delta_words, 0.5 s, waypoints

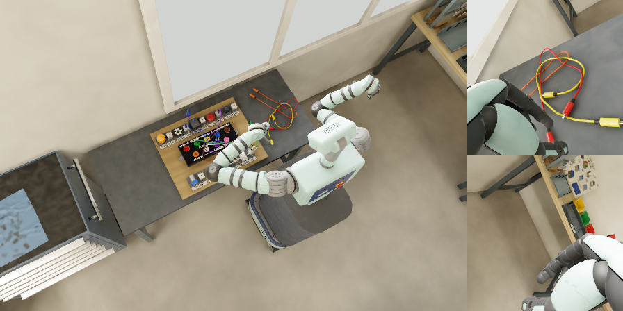R 881 1635 948, 16 97 -20, 79 0 61, 11, tips 13 23 104, 13 55 105, 5 37 62. L 300 1750 758, 8 99 -5, -48 -1 -88, 11, tips 13 -23 104, 13 -56 106, 5 -37 62. Base. Camera 2694, 7 94 33, 100 -7 0

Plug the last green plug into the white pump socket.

R right 0t500500500i499501500m500500500 L right 18 down 66 away 2 tipaway 3 cw 9 tipleft 4 close 1t500500500i500500500m500500500 B500500500
